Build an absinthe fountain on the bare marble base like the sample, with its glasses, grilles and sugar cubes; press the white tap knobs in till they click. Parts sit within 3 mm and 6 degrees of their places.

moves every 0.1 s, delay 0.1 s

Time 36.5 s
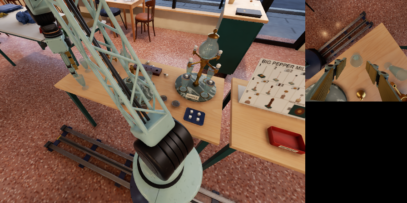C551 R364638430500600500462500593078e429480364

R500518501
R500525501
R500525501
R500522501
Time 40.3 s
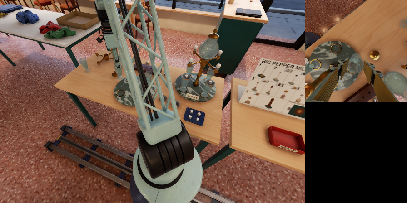C551 R438639447498600500462499593056e471467374

R535504508
R521507505
R510508503
R503505501
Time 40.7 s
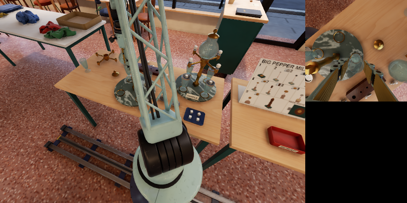C551 R453641450498600500462500593056e478467376

hold
hold
hold
R500508500
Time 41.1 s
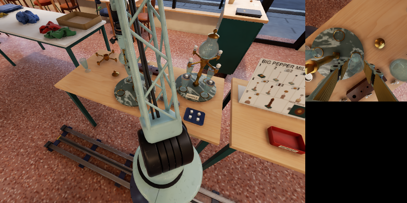C551 R454642450500600500462500593056e478468377

R500515501
R500517501
R500510500
R500504500
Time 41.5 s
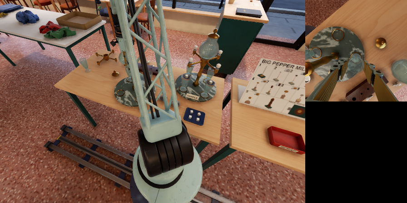C551 R454647450500600500462500593056e477470380

hold
hold
R500500500
hold
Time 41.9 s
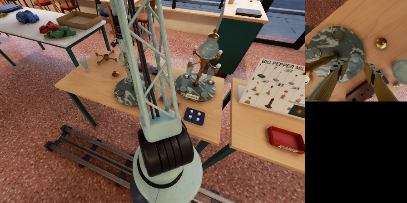C551 R454648450500600500462500593056e477471381

hold
hold
R500500500500500500514
hold
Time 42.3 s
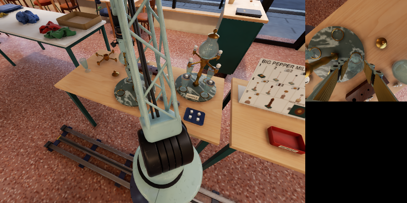C551 R454648450500600500462500593056e477470381

hold
hold
hold
hold
R500490501
